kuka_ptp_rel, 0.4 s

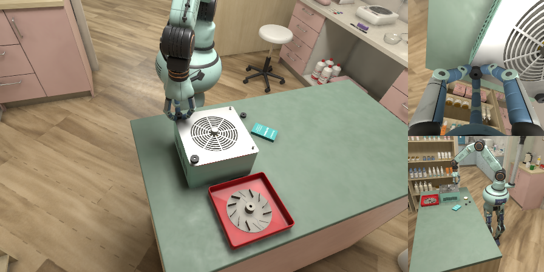R joints 118 36 97 5 49 -24, -250 -471 1004, 0 0 -100, -11 -99 0, 19, tips 0 -18 147, 15 9 146, -15 9 146. Torso joints 317. Base. Camera -414 -1051 1560, 28 62 -74, 94 -34 7

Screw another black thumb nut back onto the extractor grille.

PTP_REL {A1 0.08, A2 0.00, A3 0.06, A4 0.18, A5 -0.10, A6 51.29}
GRIP(4.1)
